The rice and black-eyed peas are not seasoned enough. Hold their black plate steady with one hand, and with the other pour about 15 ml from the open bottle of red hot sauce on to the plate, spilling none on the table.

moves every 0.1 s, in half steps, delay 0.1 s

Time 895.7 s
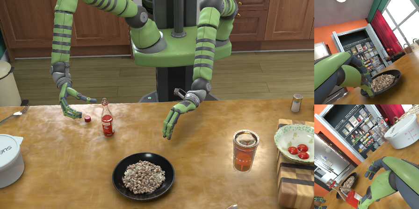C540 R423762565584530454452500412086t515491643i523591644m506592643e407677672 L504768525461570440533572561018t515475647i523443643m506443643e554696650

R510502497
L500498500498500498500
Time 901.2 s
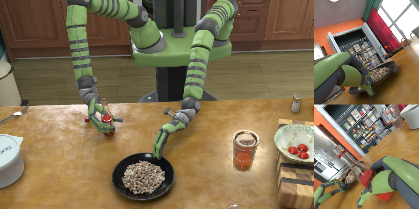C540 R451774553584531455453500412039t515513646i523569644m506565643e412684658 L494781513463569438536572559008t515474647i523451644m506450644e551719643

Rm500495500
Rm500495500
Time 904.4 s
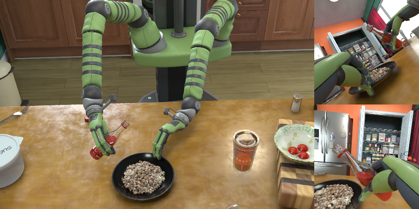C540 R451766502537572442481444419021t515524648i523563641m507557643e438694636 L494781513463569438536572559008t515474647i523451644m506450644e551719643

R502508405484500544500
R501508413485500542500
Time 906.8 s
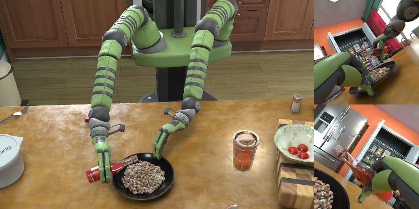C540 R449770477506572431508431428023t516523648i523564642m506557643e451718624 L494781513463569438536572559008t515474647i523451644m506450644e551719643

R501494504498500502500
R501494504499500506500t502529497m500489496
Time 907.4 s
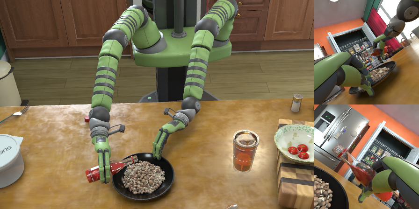C540 R448770477502571430511430429022t515524648i523564642m506558643e452717624 L494781513463569438536572559008t515474647i523451644m506450644e551719643

hold
hold
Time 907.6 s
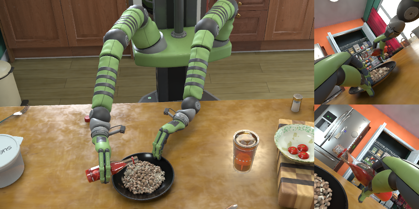C540 R448770477500571429513430430022t515524648i523564642m506558643e453717624 L494781513463569438536572559008t515474647i523451644m506450644e551719643

R502496504498500502500
hold
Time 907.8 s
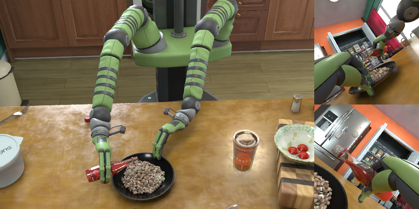C540 R448770477500571429514430430022t515524648i523564642m506558643e453717624 L494781513463569438536572559008t515474647i523451644m506450644e551719643

hold
hold
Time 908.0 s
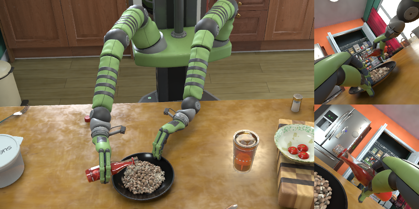C540 R448770477499570429514430430022t515524648i523564642m506558643e453717624 L494781513463569438536572559008t515474647i523451644m506450644e551719643

hold
hold
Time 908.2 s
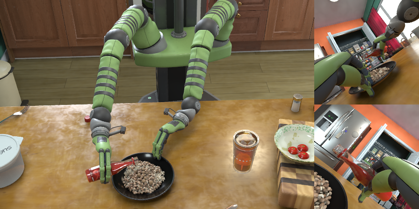C540 R448770477499570429514430430022t515524648i523564642m506558643e453717623 L494781513463569438536572559008t515474647i523451644m506450644e551719643

hold
R501494504500500502500t501528497i498485497
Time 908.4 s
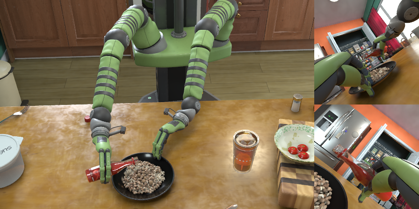C540 R448770477499570429514430430022t515524648i523564642m506558643e453717623 L494781513463569438536572559008t515474647i523451644m506450644e551719643

hold
R501494504499500504500
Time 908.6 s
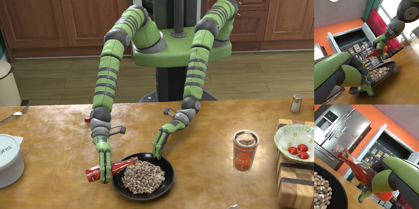C540 R448770477499570429514430430021t515525648i523564643m506558643e453717624 L494781513463569438536572559008t515474647i523451644m506450644e551719643

R502496504499500504500
R502496504
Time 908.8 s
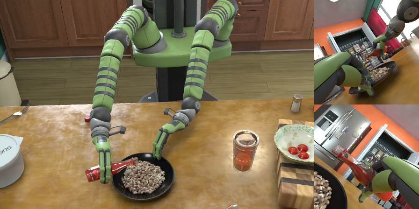C540 R448770477499570429515430430021t514525649i523565643m506558643e453717623 L494781513463569438536572559008t515474647i523451644m506450644e551719643

Rt502528496i498484495m499490496
hold
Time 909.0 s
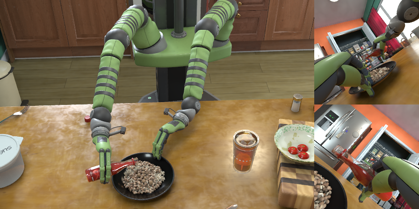C540 R448770477498570429516430431021t514525649i523565643m506558643e454717623 L494781513463569438536572559008t515474647i523451644m506450644e551719643

hold
hold
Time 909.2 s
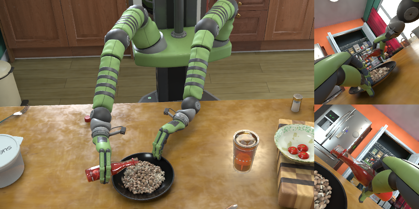C540 R448770477498570429516430431022t514524648i523564642m505558643e454717623 L494781513463569438536572559008t515474647i523451644m506450644e551719643

hold
Ri498486497m500490497
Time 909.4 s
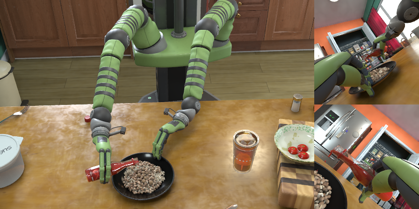C540 R448770477498570429516430431022t514524648i523564642m505558643e454717623 L494781513463569438536572559008t515474647i523451644m506450644e551719643

hold
hold
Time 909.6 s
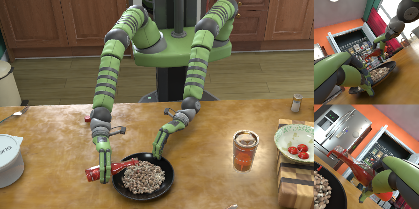C540 R448770477498570429516430431022t514524648i522564642m506558644e454717623 L494781513463569438536572559008t515474647i523451644m506450644e551719643

R502496504500500502500
hold
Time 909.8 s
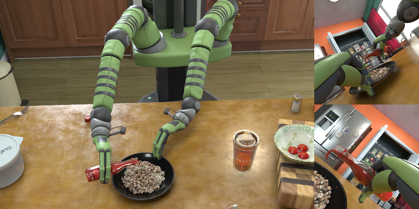C540 R448770477498570429516430431022t514524648i522565643m506558644e454717623 L494781513463569438536572559008t515474647i523451644m506450644e551719643

hold
hold
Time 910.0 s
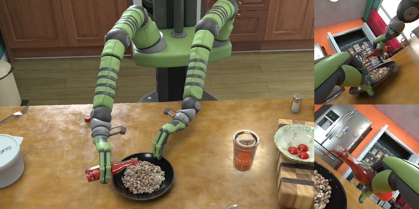C540 R448770477497570429516430431022t514524648i522565643m506558644e454717623 L494781513463569438536572559008t515474647i523451644m506450644e551719643

hold
hold
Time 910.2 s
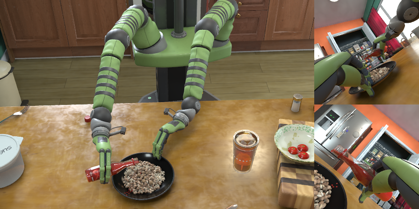C540 R448770477497570429516430431022t514524648i522565643m506558644e454717623 L494781513463569438536572559008t515474647i523451644m506450644e551719643

hold
hold
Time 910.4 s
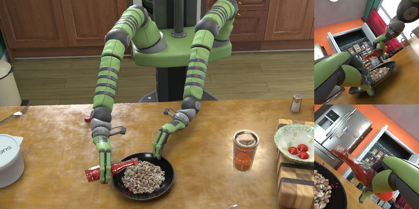C540 R448770477497570429516430431022t514524648i522565643m506558644e454717623 L494781513463569438536572559008t515474647i523451644m506450644e551719643

hold
R501494504498500502500
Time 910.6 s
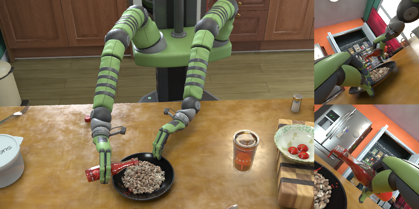C540 R448770477497570429516430431022t514524648i522565643m506558644e454717623 L494781513463569438536572559008t515474647i523451644m506450644e551719643

hold
hold
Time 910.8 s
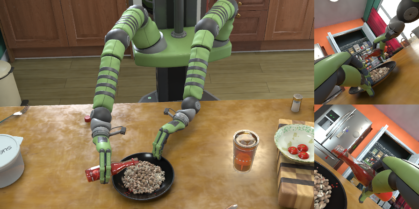C540 R448770477497570428517430431022t514524648i522565643m506558644e454717623 L494781513463569438536572559008t515474647i523451644m506450644e551719643

hold
hold
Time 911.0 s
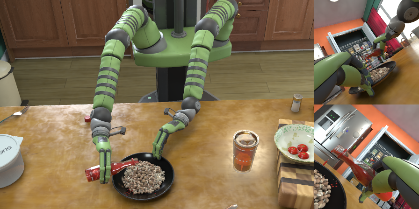C540 R447770477496569428517430431022t514524648i522565643m506558644e454717623 L494781513463569438536572559008t515474647i523451644m506450644e551719643

hold
Rt504529497
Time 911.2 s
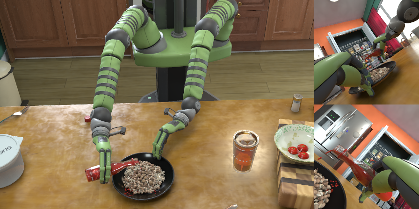C540 R447770477496569428517430431022t514524648i522565643m506558644e454717623 L494781513463569438536572559008t515474647i523451644m506450644e551719643

hold
hold
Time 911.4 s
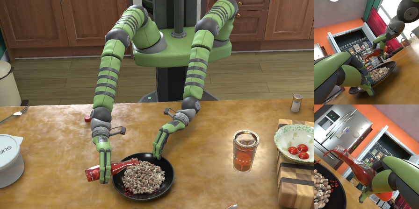C540 R447770477496569428517430431021t514525648i522565643m506558644e454717623 L494781513463569438536572559008t515474647i523451644m506450644e551719643

hold
Rt503528496
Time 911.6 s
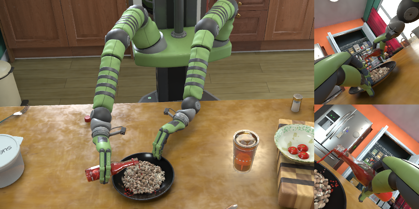C540 R447770477496569428517430431020t515526649i522565643m506558644e454717623 L494781513463569438536572559008t515474647i523451644m506450644e551719643

hold
hold
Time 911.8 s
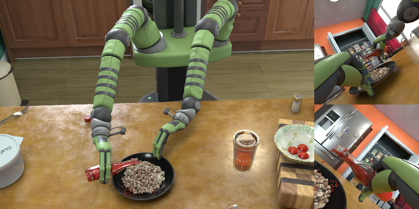C540 R447770477496569428517430431021t515526649i522565643m506558644e454717623 L494781513463569438536572559008t515474647i523451644m506450644e551719643

hold
hold
